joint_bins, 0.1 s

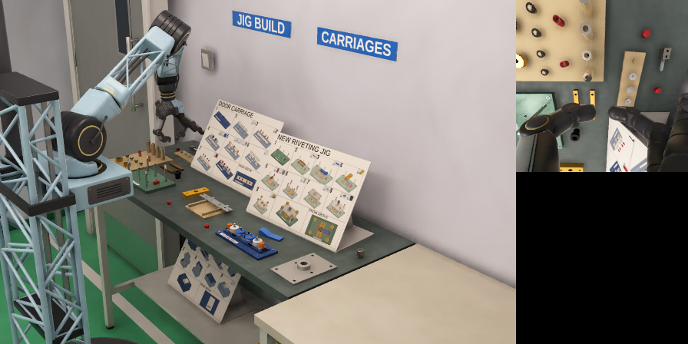R joints -13 57 41 84 -46 57 71, 682 459 102, 4 -5 -100, 100 -6 4, 18, tips 0 -22 158, 30 124 157, 0 20 160, -30 125 157. Torso joints 528. Base. Camera -752 -1840 1011, 59 72 -36, 77 -64 0

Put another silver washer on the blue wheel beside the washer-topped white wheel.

129 136 128 116 129 131 118 30 128 128 128 128 128 128 128 128 128 128 128 128 127 128 128 128
